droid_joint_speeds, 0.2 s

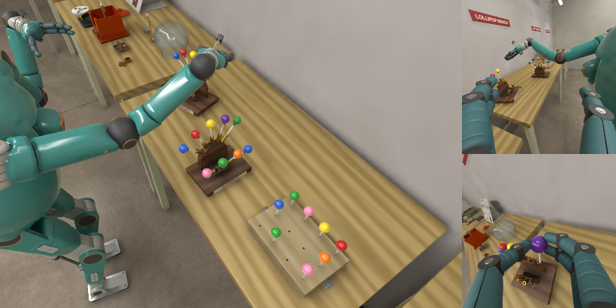R joints 88 0 27 59 35 -79 66, 733 36 1107, 49 78 -38, 71 -62 -34, 17, tips 0 -19 145, 12 16 146, -12 14 146. L joints 17 29 81 130 -47 107 -119, 231 354 1115, 53 -85 -7, -84 -51 -18, 126, tips 0 75 145, 12 -74 147, -12 -74 147. Torso joints 449. Base. Camera 368 -861 1690, 28 59 -76, 90 -43 0

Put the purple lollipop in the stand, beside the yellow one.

[0.04, -0.21, -0.02, -0.33, 0.15, 0.26, -0.23, 0.98, 0.000, 0.000, 0.000, 0.000, 0.000, 0.000, 0.000, 0.000, 0.000, 0.00, 0.00, 0.00, 0.00, 0.00, 0.00, 0.00, 0.00, 0.000, 0.000, 0.000, 0.000, 0.000, 0.000, 0.000, 0.000, 0.000, 0.000, 0.000, 0.000, 0.00]
